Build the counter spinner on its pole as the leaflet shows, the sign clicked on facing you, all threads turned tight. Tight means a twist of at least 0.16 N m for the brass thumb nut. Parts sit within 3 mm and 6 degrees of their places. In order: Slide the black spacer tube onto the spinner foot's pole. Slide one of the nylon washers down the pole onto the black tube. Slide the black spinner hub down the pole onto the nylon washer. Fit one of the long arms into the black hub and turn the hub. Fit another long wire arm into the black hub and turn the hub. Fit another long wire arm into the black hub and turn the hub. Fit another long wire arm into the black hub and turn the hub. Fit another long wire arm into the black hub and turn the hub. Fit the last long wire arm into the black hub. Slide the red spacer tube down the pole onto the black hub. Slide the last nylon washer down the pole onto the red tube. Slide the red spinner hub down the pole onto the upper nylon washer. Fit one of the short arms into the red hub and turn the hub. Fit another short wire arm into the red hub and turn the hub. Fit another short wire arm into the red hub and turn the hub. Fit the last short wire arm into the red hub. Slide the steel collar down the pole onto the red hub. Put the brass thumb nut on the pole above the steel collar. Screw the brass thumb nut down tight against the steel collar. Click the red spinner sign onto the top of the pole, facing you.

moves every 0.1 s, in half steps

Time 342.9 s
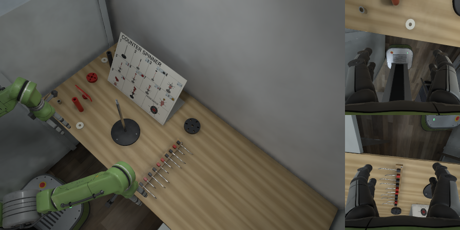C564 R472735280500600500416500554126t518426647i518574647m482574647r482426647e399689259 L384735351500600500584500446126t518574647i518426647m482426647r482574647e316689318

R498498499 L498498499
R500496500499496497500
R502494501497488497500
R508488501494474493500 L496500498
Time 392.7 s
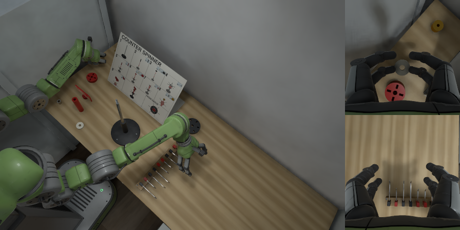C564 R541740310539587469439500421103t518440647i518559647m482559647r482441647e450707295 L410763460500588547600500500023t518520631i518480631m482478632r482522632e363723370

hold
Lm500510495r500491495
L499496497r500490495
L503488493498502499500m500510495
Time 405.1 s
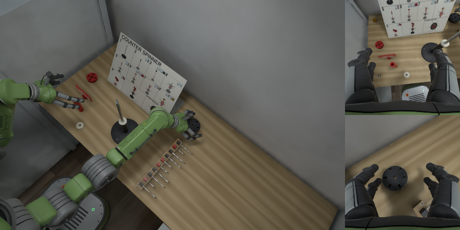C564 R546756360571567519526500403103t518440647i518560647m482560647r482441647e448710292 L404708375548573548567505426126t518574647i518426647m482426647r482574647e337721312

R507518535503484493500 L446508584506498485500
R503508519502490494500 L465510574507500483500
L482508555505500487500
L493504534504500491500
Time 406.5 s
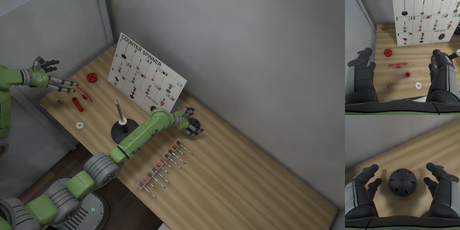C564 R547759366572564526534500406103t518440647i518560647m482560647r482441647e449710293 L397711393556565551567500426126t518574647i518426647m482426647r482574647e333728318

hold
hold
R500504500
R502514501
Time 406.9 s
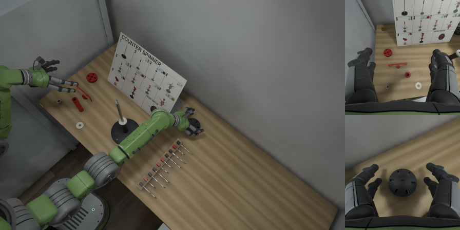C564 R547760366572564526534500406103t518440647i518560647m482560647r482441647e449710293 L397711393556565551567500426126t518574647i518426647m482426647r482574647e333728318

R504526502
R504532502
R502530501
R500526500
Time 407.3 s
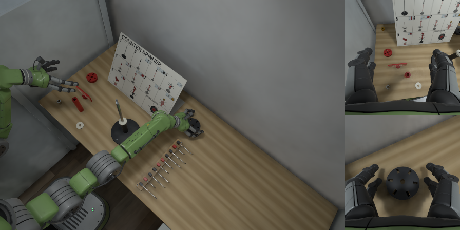C564 R548766366572564526534500406103t518440647i518560647m482560647r482441647e451710295 L397711393556565551567500426126t518574647i518426647m482426647r482574647e333728318

R499520497
R499510497
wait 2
R496498498
hold
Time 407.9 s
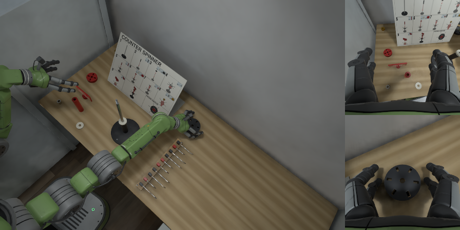C564 R548769366572564526534500406103t518440647i518560647m482560647r482441647e451711295 L397711393556565551567500426126t518574647i518426647m482426647r482574647e333728318

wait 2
Rt500506500i500495500m500495500r500505500
Rt500511500i500490500m500490500r500510500
Rt500511500i500489500m500489500r500511500
Rt500502501i500494501m500494501r500505501
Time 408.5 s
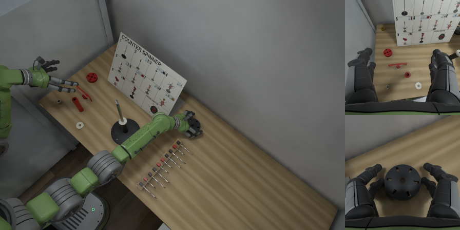C564 R548769366572564526534500406090t518448647i518553647m482553647r482447647e451711295 L397711393556565551567500426126t518574647i518426647m482426647r482574647e333728318

Rt500513500i500478499m500478499r500522499
Rt500527497i500460493m500458493r500542493
Rt500536492i500449485m500446485r500554485
Rt500521494i500469490m500452488r500549488
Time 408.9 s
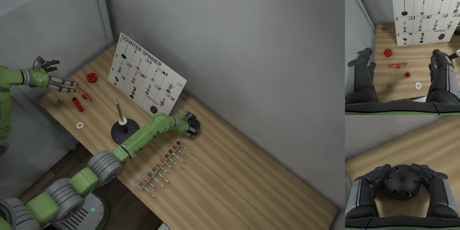C564 R548769366572564526534500406025t518475644i518516642m482548647r482451647e451711295 L397711393556565551567500426126t518574647i518426647m482426647r482574647e333728318

Rt500480502i500530504m500496499r500504499
Rt500470505i500544509m500498499r500502499
Rt500474504i500539507r500503499
hold
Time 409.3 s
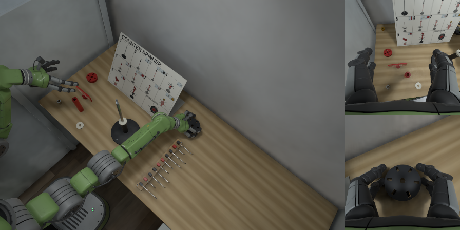C564 R548769366572564526534500406071t518455646i518542646m482550646r482450646e451711295 L397711393556565551567500426126t518574647i518426647m482426647r482574647e333728318

Ri500506500m500495500r500506500
hold
Rm500494500r500506500
Rm500493500r500507500
hold
Rm500492500r500508500
hold
R499492497r500509501
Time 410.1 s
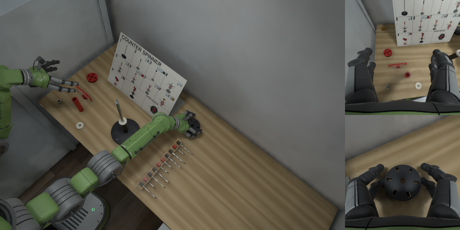C564 R548769366572564526534500406079t518453647i518547646m482550646r482450646e451711295 L397711393556565551567500426126t518574647i518426647m482426647r482574647e333728318

R498486499m500491501
R496472498r500510501
R496456498m500490501
R497448497r500510500
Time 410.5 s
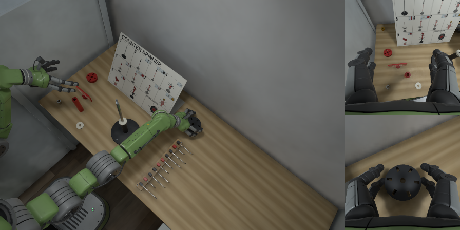C564 R548762367572564526534500406079t518453647i518547646m482550647r482451647e451710295 L397711393556565551567500426126t518574647i518426647m482426647r482574647e333728318

R499456497m500489500r500511500
R498472499m500488500
R498486499
Rr500512500
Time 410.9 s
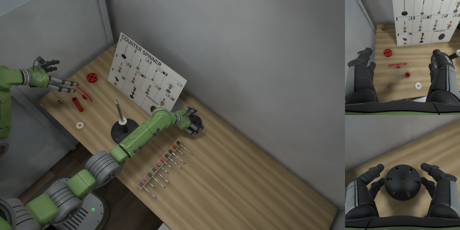C564 R548758366572564526534500406079t518453647i518547646m482550647r482451647e450708294 L397711393556565551567500426126t518574647i518426647m482426647r482574647e333728318

Rm500487499
hold
Rm500486499r500513499 L497498503499500502500
L499500513493500508500
Rr500514499 L503502529484500519500
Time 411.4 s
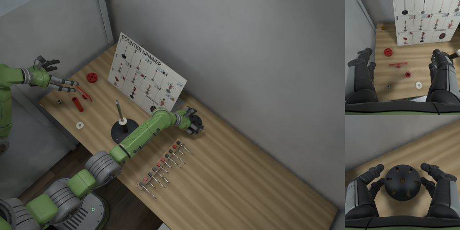C564 R548758366572564526534500406079t518453647i518547646m482549646r482450646e450708294 L397711395555567550567500426126t518574647i518426647m482426647r482574647e334726320

Rm500486500 L508502549473500530500
Rm500485500 L510500560465500538500
Rr500515499 L511500563464498539500
L507500551472498532500
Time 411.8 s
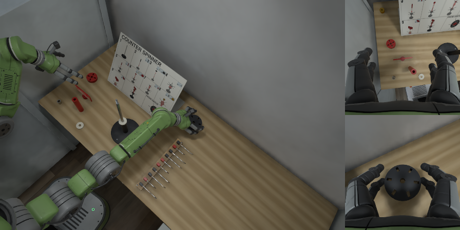C564 R548758367572564526534500406079t518453647i518547646m482549646r482450646e450708294 L399712406535588531567500426126t518574647i518426647m482426647r482574647e345706336

Rm500484499r500516499 L503498529483500521500
L499498513491500511500
Rm500483499 L497498503496500505500
Rr500517499
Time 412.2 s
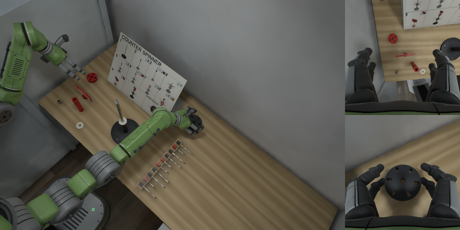C564 R548758366572564526534500406079t518453647i518547646m482549646r482451646e450709294 L399713410525594523568500426126t518574647i518426647m482426647r482574647e349697342

hold
Rm500482499
R498494499e503494503 L498496499e500496500
R497486497r500518500e503486503 L499486497e500486500
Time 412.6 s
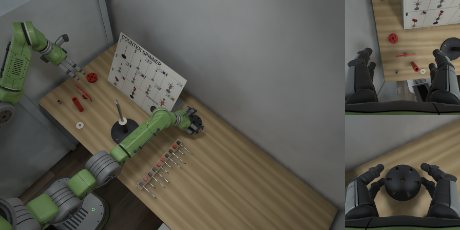C564 R548758366572564526534500406079t518453647i518547646m482549646r482451646e450708294 L399713411525594523568500426126t518574647i518426647m482426647r482574647e349696342

R497472497m500481499e503472503 L497474497e502476501
R497460497r500519500e503464503 L497462497e503466503
R496452498e503460503 L496454498e502458505
R496452498m500480499r500519499e503458503 L498452499e503456503
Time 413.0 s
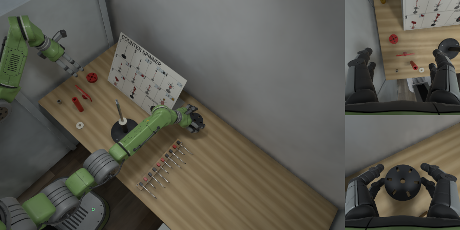C564 R549752366572564526534500406079t518453647i518547646m482549646r482451647e450702294 L399706410525594523568500426126t518574647i518426647m482426647r482574647e349689342

R496456498r500520499e503456503 L498456499e503458503
R499458497e503456503 L499460497e501462503
R499456497m500479499e503458503 L497460497e501462503
R497458497e503458503 L496460498e501462503
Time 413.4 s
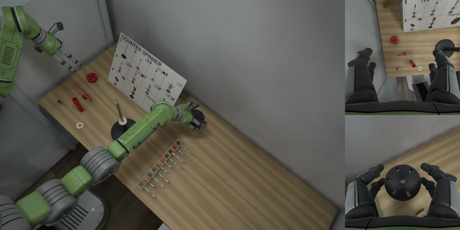C564 R549742366572564526534500406079t518453647i518547646m482549646r482451647e450693294 L399696410525594523568500426126t518574647i518426647m482426647r482574647e349681342

R496456498r500521498e503458503 L496458498e503460503
R496458498m500478499e503458503 L496460498e503462503
R498460499e503458503 L497464497e501464503
R497460497r500522498e503460503 L499462497e503462503
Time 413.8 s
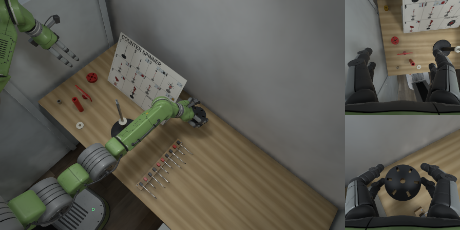C564 R548734366572564526534500406079t518453647i518547646m482549646r482451647e450685294 L399689411525594523568500426126t518574647i518426647m482426647r482574647e349673342

R497458497m500477499e503458503 L499460497e503460503
R497458497e503458503 L498460499e503460503
R498458499m500476498r500522498e503458503 L496460498e501462503
R496460498e503460503 L496462498e503464503
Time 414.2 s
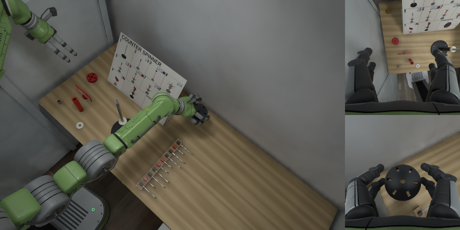C564 R549725366572564526534500406079t518452647i518547646m482549647r482451647e450677294 L399680411525594523568500426126t518574647i518426647m482426647r482574647e349664342

R496460498r500523498e503460503 L496462498e503464503
R497464497e503462503 L497466497e503466503
R499472497m500475498e505464504 L497472497e500472500
R497486497r500523497e505474504 Le502484501
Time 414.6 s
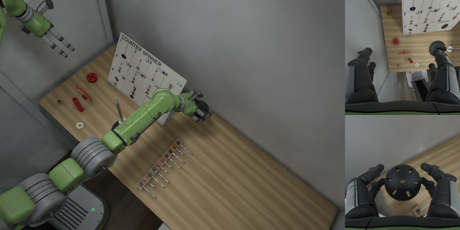C564 R549718367572564526534500406079t518452647i518547646m482549647r482451647e450670294 L399673410525594523568500426126t518574647i518426647m482426647r482574647e348657342

Rr500524497
Rm500474497
hold
hold
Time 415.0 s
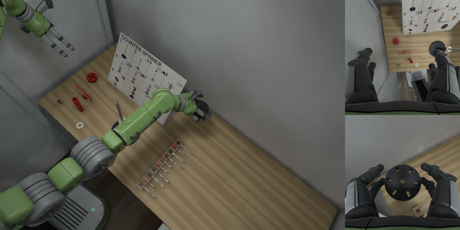C564 R548718366572564526534500406079t518452647i518547646m482549647r482451646e450669294 L399673410525594523568500426126t518574647i518426647m482426647r482574647e348657342

Rm500473497r500525497
Lt500498500i500502500m500501500r500498500
R488490497 Lt500493500i500507500m500507500r500493500
R476484496500502500500m500473497 L496498498502502501500t500488500i500512500m500512500r500488500
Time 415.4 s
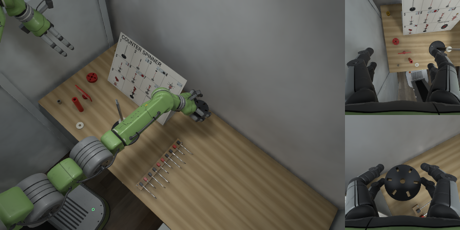C564 R547717366572564526534500406079t518452647i518547646m482549646r482451646e450669294 L399673410525594523568500426122t518569647i518431647m482431647r482569647e348657342

R455474493500506500500r500526497e491504501 Lt500489500i500512500m500511500r500489500e500492500
R437464491499510502500m500472497e462516493 L496498498500500500500t500491500i500511500m500511500r500489500
R417452492499514502500 Lt500494500i500504500m500504500r500491500
R403450489499516502500r500527497 L497500497t500495500i500504500m500504500r500496500
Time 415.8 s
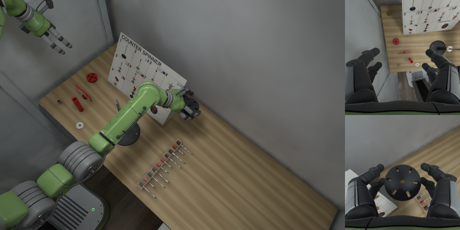C564 R533710365573565520527500404079t518452647i518547646m482549647r482451646e441673291 L399673411525594523567500426099t518557647i518442647m482442647r482556647e348656341

R401442490499516502500 Lt500496500i500504500m500504500r500497500
R399446489499516502500m500471496 Lt500501500
R401446490497516501500r500528497 Lt500499500
R401446490497518501500 Lt500501500i500503500m500502500r500497500
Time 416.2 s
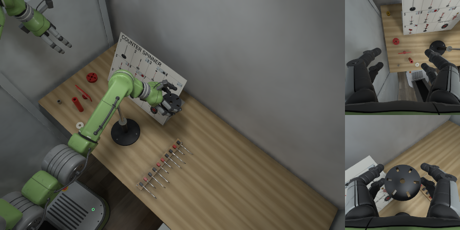C564 R515700363574566514518501402079t518452647i518547646m482549646r482451646e430674288 L399673411525594523567500426095t518556647i518446647m482445647r482555647e348656341

R399444489498518499500 Lt500492500i500514500m500513500r500486500
R399444489498518499500m500471496 Lt500498500i500500499m500501500r500500499
R399446489497516501500r500529497 Li500497500
R401446490499516502500m500470496 Lr500507500
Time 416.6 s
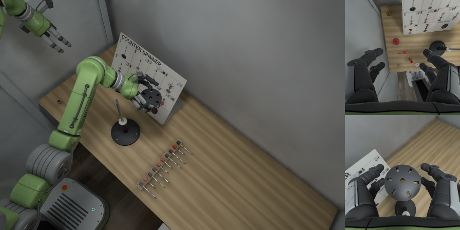C564 R491687360575566504505500400079t518452647i518547646m482549646r482451646e420671288 L399673411525594523567500426089t518553647i518448647m482448647r482552646e348656341

R409450491500516500500 Lm500497499
R421458492498514499500r500530497 Lr500501500
R442468494498510499500
R463478496498508499500 Lm500499500
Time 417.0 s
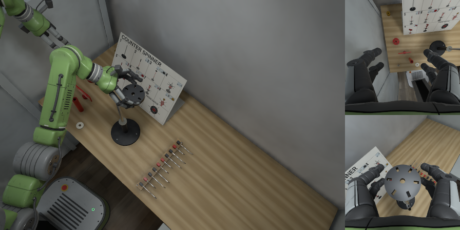C564 R477679359576565498497500400079t518452647i518547646m482549646r482451646e414666289 L399673411525594523567500426091t518553647i518446647m482447646r482554647e348656341

R482488497m500469496
R493496497r500531497
Rr500531496
hold
Rr500532496
hold
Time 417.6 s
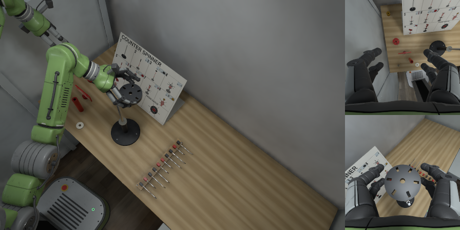C564 R475679359576565496496499400079t518452647i518547646m482549646r482451646e413665290 L399673411525594523567500426091t518553647i518446647m482446646r482554646e348656341

Rm500468495
L500496496
Rr500533496
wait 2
R491498494m500467495
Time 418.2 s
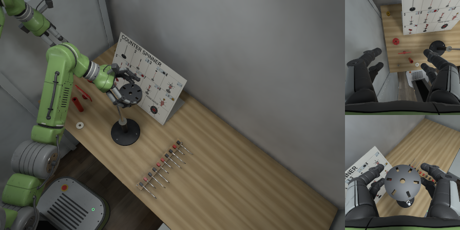C564 R475679359576565496496499400079t518452647i518547646m482549646r482451646e413665290 L399672410525594523567500426091t518553647i518446647m482446646r482554646e348656341

R483498493r500534495
R470498490 L497498497
R460498488
R453500487
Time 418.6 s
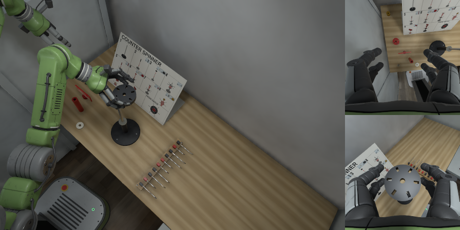C564 R468679357576565497496500400079t518452647i518547646m482549646r482451646e411666288 L399672410525594523567500426091t518553647i518446647m482446646r482554646e348656341

R455502488r500535495
R465506490m500466495
R475508492
R487510495
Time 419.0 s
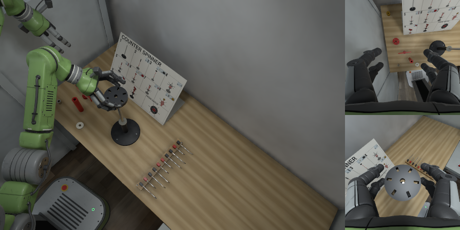C564 R462680356576565497496500400079t518452647i518547646m482549646r482451646e408666285 L399672410525594523567500426091t518553647i518446647m482446646r482554646e348656341

R495514496r500536495
R500522496
R499528497m500465495r500536494
R499532497502500501500
